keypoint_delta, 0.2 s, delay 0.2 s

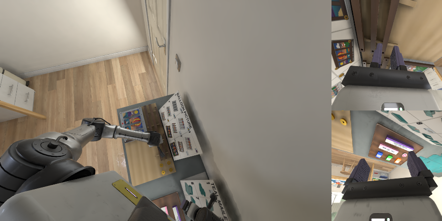R 128 717 -244, -17 98 -13, 79 6 -61, 94. L -69 900 101, 0 100 0, -95 0 -32, 24. Base. Camera 1795, 0 93 36, 100 0 0

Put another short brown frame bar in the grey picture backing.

R500500500499500500499500500 L503505499501501501502501499 B500500500
